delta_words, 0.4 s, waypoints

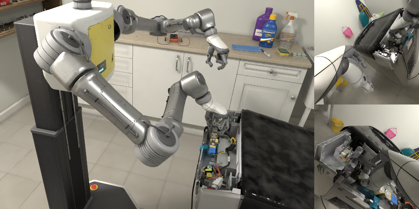R 271 643 896, 1 100 -3, 98 -1 -20, 14, tips 16 35 134, 26 67 135, 0 64 135, -11 46 60. L 297 482 1172, 0 100 0, -72 0 70, 16, tips 16 -28 122, 17 -73 124, 7 -47 80, -11 -44 71. Base. Camera 700, 3 51 86, 100 -5 0

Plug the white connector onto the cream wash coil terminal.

R right 1 down 1 near 3 cw 1 close 13t506542479i496481492m506481490r500499501 L near 2 tipaway 0 open 1t501500500i500500500m500500500r500500501 B500499500
